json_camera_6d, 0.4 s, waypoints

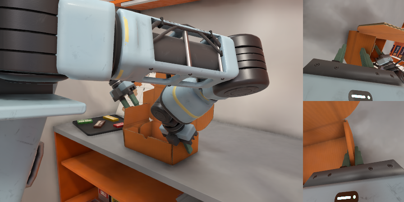R 124 166 839, 39 71 58, 74 14 -66, 9. L -69 39 1003, 52 86 1, 63 -37 -68, 43. Base. Camera 361, -1 -98 -20
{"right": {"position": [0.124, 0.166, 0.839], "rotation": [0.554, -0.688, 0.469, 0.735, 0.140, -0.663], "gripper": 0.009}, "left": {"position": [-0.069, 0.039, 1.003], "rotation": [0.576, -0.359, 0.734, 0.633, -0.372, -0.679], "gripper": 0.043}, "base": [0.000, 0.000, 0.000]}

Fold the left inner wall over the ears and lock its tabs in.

{"right": {"position": [0.124, 0.166, 0.839], "rotation": [0.546, -0.687, 0.480, 0.735, 0.118, -0.667], "gripper": 0.001}, "left": {"position": [-0.046, 0.052, 0.983], "rotation": [0.586, -0.372, 0.720, 0.658, -0.300, -0.691], "gripper": 0.056}, "base": [0.000, 0.000, 0.000]}
